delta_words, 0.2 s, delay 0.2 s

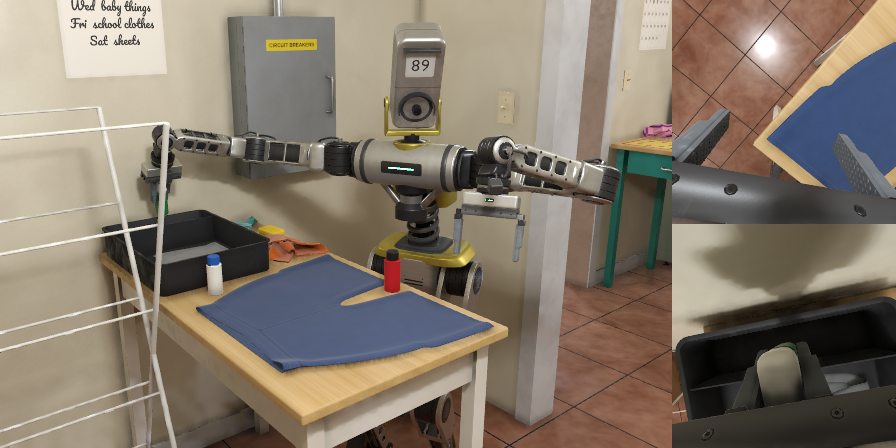R -551 466 1914, -23 93 29, 78 0 62, 28. L 304 429 1248, -11 97 -24, -91 0 41, 110. Base. Camera 631, 0 28 96, 100 1 0

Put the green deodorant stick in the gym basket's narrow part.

R down 1 away 7 cw 1 close 4 L right 0 B500500500
